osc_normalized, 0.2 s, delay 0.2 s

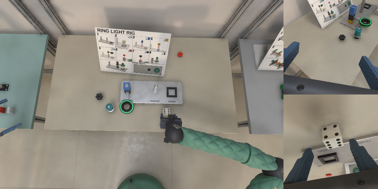R 730 -128 76, 52 0 -86, 0 100 0, 66. L 680 595 340, 58 -65 -50, -81 -53 -24, 110. Base. Camera 587 29 1106, 25 0 -97, 4 -100 1

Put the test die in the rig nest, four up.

[-0.020, 0.008, -0.004, 0.000, -0.040, 0.097, -0.20, 0.000, 0.000, 0.000, 0.000, 0.000, 0.000, -1.00, 0.000, 0.000, 0.000]
